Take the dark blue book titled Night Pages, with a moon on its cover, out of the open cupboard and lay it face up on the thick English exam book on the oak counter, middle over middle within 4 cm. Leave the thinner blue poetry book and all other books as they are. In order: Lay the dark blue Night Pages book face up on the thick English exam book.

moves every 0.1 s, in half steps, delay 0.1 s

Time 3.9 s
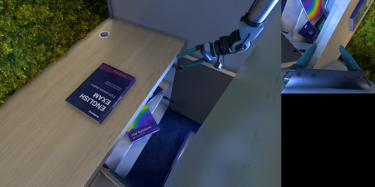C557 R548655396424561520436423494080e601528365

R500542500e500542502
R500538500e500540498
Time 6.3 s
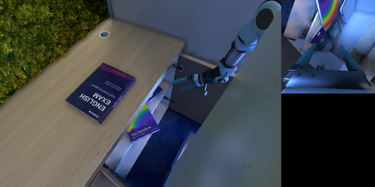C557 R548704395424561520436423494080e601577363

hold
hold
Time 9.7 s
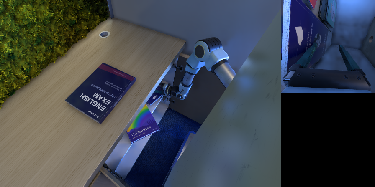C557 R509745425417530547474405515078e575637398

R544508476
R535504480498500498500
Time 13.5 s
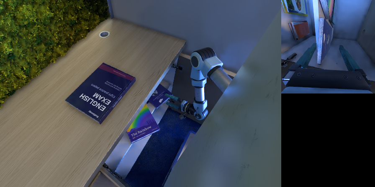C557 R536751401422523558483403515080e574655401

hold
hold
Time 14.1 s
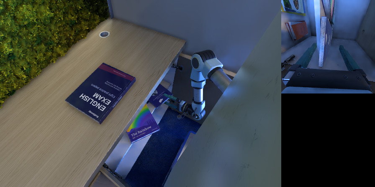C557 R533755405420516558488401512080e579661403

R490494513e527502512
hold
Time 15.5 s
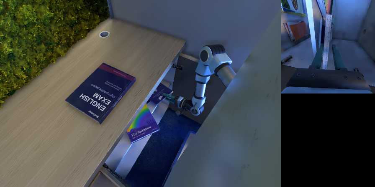C557 R531750407420522556484403516024e587652405

R500486500
hold
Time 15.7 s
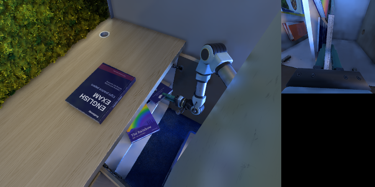C557 R531748408420522556484403516016e587650405

hold
hold
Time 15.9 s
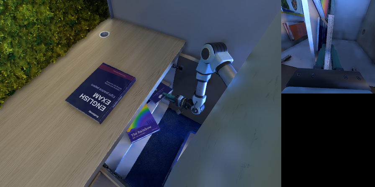C557 R531747408421523556484403517016e587649405

R501466492503496494500
R502434484504490486500
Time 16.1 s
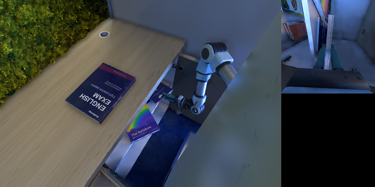C557 R531747407421524556483403517016e587649405

R494410483505482480500
R488404484503478478500
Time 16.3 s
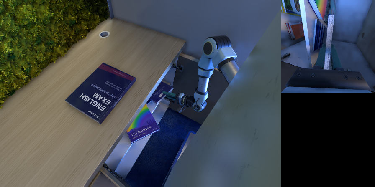C557 R531737405420533550472405516016e586630400

R494396485499476478500
R508396487496478481500e537348416
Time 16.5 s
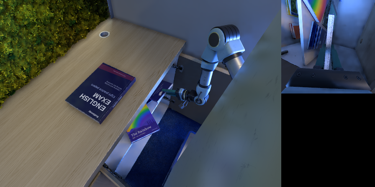C557 R530729403419540544463408515016e586620396

R525398491496482487500e557368417
R541400493493484489500e568386410
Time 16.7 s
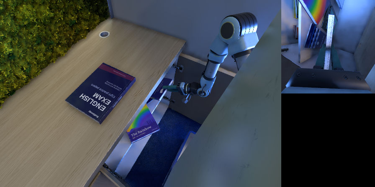C557 R531718402419547535454412514016e589602386

R551404493491488491500e571398405
R557406493491492491500
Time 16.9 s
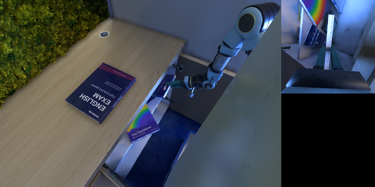C557 R536708401420553528449416515016e597588376

R562410492491494493500
R566412491493496495500
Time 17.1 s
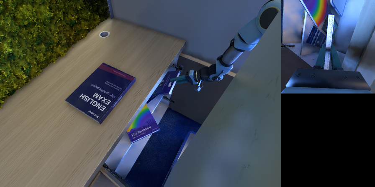C557 R545696400423560522443420518016e607573358

R568416487493498495500
R569416485491502495500
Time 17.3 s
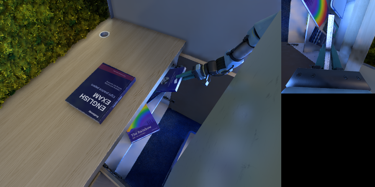C557 R552687399425563519440423520016e611567346

R567414485491502495500
R564412486491504493500
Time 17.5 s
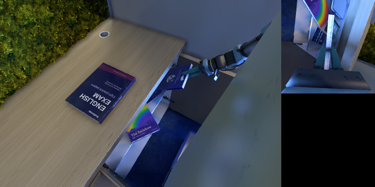C557 R558681397427566517438425523016e613565339

R562410488491504493500
R556408487491504493500
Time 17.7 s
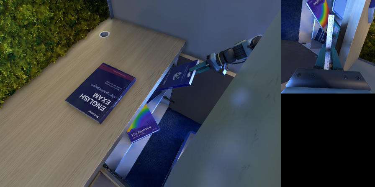C557 R566669395431570514434430527016e614561322

R552404489489506492500
R544400490489506490500
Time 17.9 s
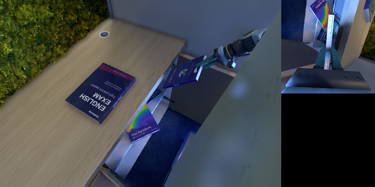C557 R571662394433573513432433530016e614560317

R535398493491506493500
R529394496491506493500
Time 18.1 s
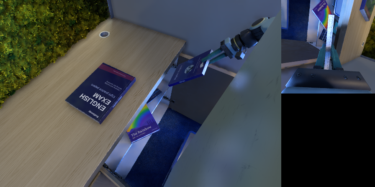C557 R575651393437577511430438534016e614560308

R521392497491506493500
R512392500493506495500
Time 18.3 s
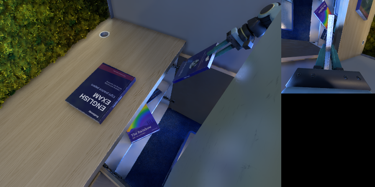C557 R578640393441580509428442538016e614560302

R499392504494506497500
R487392506494508497500
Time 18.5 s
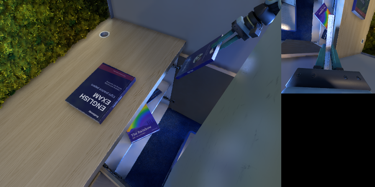C557 R579626393443582508427446542015e614561298

R465400507498508500500
R442412510504506503500
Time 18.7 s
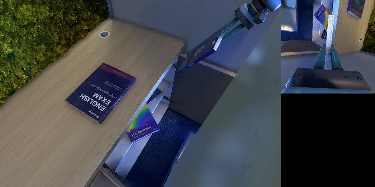C557 R577617393445583508428448545015e614561298

R420436510507506507500
R404458507509506509500
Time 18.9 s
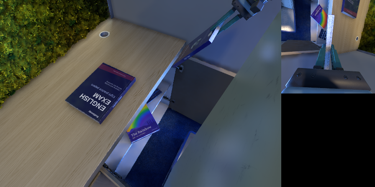C557 R570609395445583511429447546016e613561298

R395476504511504510500
R393490502511504511500
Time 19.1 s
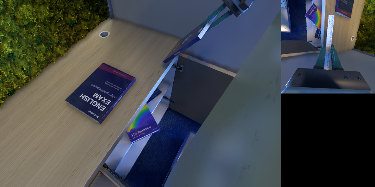C557 R556605395443580516432442545016e613561298

R391500500513504512500
R392504496512506514500
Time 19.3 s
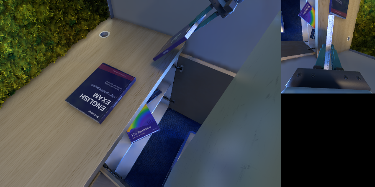C557 R547605396441578519434439544015e613561298

R395508488514506514500
R397512482514506514500e491502491
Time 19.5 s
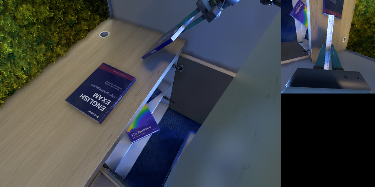C557 R532606395437573526439433542015e612561297

R396514478516504514500e491502491
R398518474516504514500
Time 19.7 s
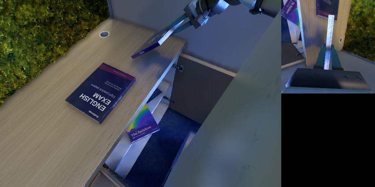C557 R521608392435569532443428539016e611561296

R404520467518506517500
R406524463518504518500
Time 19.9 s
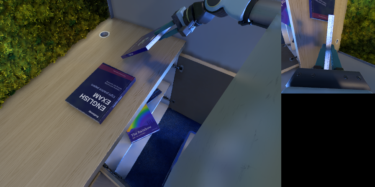C557 R512610390433565536446424537016e611561296

R409528458518502518500
R413532454518502518500
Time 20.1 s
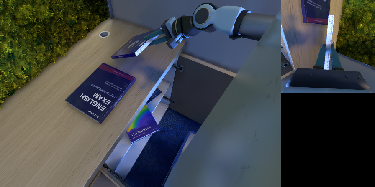C557 R502613386429558541452418532016e610561296

R418536449517500520500
R425542446515496520500
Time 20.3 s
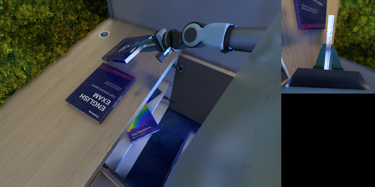C557 R491618379425547547460412526016e609561300

R440544448514494518500
R452542449512492518500
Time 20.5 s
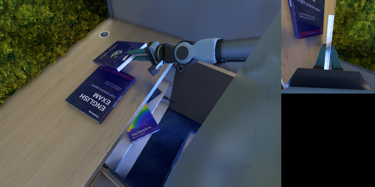C557 R485622375423542548464409522016e609560304

R455542444513488522500
R464552437513484526500
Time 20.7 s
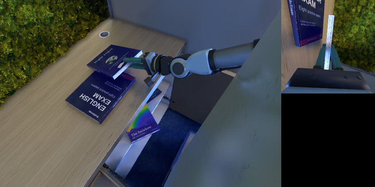C557 R480627370418534547470406517016e607561310

R475560430511480526500e453514582
R487560430510478528500e445522596
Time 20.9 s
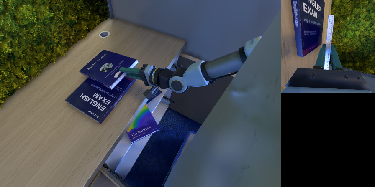C557 R476635360411521541481402509016e600562322

R495558435509478525500
R500550441507480521500
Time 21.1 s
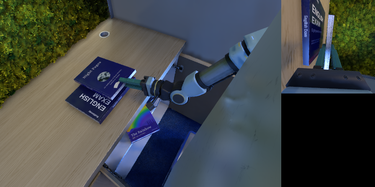C557 R475640354407513535488401505016e596564327

R504536456506486517500
R503516478503492510500
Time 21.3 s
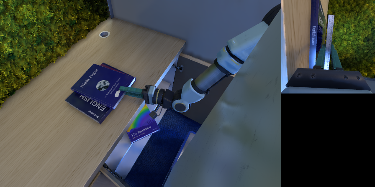C557 R475646347404505528495400502016e587569340

hold
hold
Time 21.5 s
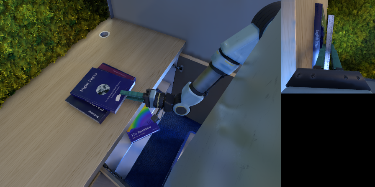C557 R475647346404505526496400502016e586570341

hold
R503506504503498506500
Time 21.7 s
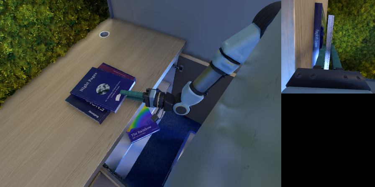C557 R475647347404505527495400502016e587570341

R507516509505496509500
R507522509
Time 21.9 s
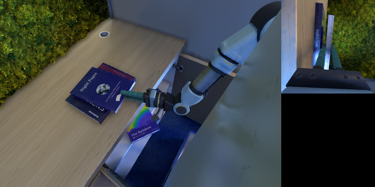C557 R476649347403503525497400501016e586571342

R504516503
R500506500501502504500
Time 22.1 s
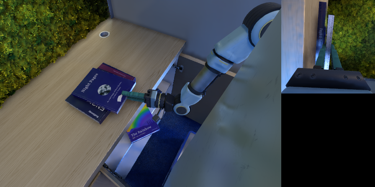C557 R476651348403502525498400501016e584573346

R500500500501500506500
hold
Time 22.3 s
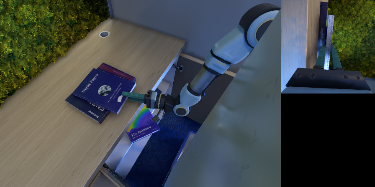C557 R476652348403501525499400501016e582574348

hold
hold
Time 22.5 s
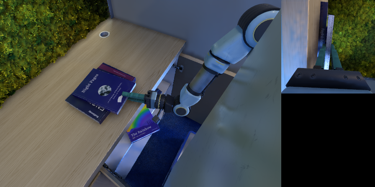C557 R476652348403501525499400501016e582575349

hold
R502494498503500504500
hold
R502494500501500504500
